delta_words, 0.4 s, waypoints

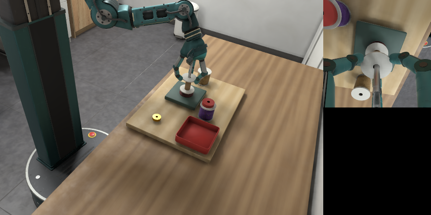R 157 598 884, 0 100 0, -71 0 71, 51, tips 0 -36 151, 29 17 152, -28 16 152. Base. Camera 1520, 6 65 76, 100 -9 0

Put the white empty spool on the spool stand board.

R right 9 up 144 ccw 1 close 15t500506498i487493496m513493496 B500500500
